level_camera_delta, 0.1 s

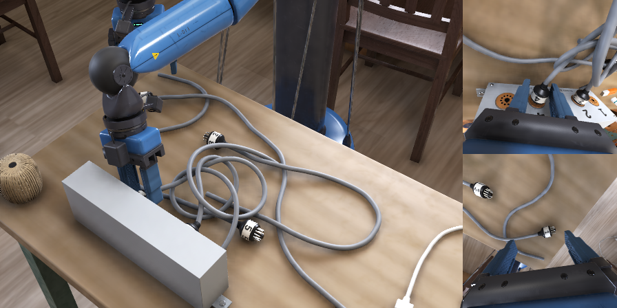R -187 701 928, 2 100 -10, -100 1 -6, 94. L -171 757 646, 12 94 -33, 82 -28 -49, 39. Camera 804, -2 72 70, 100 3 0

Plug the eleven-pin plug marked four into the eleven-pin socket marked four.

R502500500500500500500 L504500503503503504508
